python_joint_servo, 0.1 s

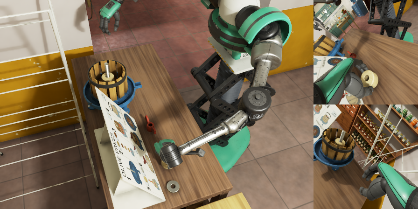R joints 66 61 -49 107 69 -73 20, 540 -239 233, 0 1 -100, 94 34 0, 26, tips 15 26 124, 24 67 125, 6 67 125, -10 40 66, -21 39 60. L joints 65 54 -67 52 112 -91 -112, 488 398 36, 1 0 -100, 25 97 0, 48, tips 15 -16 125, 24 -79 125, 6 -79 125, -10 -41 59, -21 -39 54. Torso joints 271. Base. Camera 758 940 1018, -25 -63 -74, -94 34 2
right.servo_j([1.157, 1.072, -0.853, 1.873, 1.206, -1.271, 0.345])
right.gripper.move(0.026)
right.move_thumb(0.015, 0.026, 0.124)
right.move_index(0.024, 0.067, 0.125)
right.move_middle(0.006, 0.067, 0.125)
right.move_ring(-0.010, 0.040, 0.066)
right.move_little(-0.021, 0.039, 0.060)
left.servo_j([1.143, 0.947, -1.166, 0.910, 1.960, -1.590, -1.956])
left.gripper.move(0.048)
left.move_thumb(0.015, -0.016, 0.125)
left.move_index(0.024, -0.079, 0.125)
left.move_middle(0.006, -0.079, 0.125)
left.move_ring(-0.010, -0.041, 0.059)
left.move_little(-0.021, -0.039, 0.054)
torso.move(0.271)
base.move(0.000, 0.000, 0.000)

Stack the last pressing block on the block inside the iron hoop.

right.move_index(0.023, 0.067, 0.125)
right.move_middle(0.006, 0.067, 0.124)
right.move_ring(-0.010, 0.041, 0.065)
left.servo_j([1.150, 0.956, -1.160, 0.932, 1.960, -1.596, -1.936])
left.gripper.move(0.033)
left.move_thumb(0.015, -0.027, 0.123)
left.move_index(0.023, -0.073, 0.125)
left.move_middle(0.006, -0.073, 0.124)
left.move_ring(-0.010, -0.042, 0.057)
left.move_little(-0.021, -0.040, 0.053)
